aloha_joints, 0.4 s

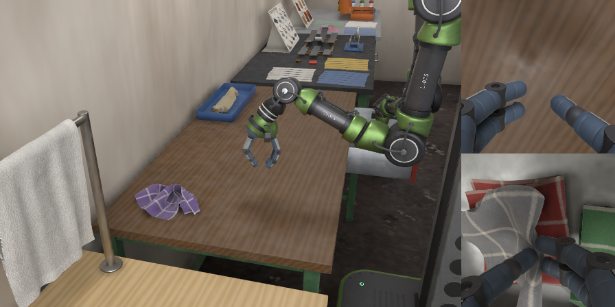R joints 73 -23 94 -44 -22 -129, 140 -548 748, 0 -29 -96, 0 96 -29, 0, tips 0 -9 144, 12 6 146, -12 8 146. L joints -7 -2 117 -17 -78 -155, 498 200 956, 0 0 -100, 94 33 0, 23, tips 0 21 146, 12 -19 147, -12 -19 147. Torso joints 704. Base. Camera 223 1368 1585, 27 -85 -45, -96 -29 -3
[-0.124, -0.031, 2.037, -0.297, -1.368, -2.712, 0.18, 0.000, 0.021, 0.146, 0.012, -0.019, 0.147, -0.012, -0.019, 0.147, 1.269, -0.394, 1.644, -0.764, -0.377, -2.244, 0.00, 0.000, -0.009, 0.144, 0.012, 0.006, 0.146, -0.012, 0.008, 0.146, 0.704, 0.000, 0.000, 0.000]

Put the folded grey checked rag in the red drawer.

[-0.124, -0.031, 2.037, -0.297, -1.368, -2.712, 0.18, 0.000, 0.021, 0.146, 0.012, -0.019, 0.147, -0.012, -0.020, 0.147, 1.211, -0.440, 1.583, -1.254, -0.329, -1.725, 0.00, 0.000, -0.003, 0.142, 0.012, 0.000, 0.143, -0.012, 0.002, 0.144, 0.704, 0.000, 0.000, 0.000]
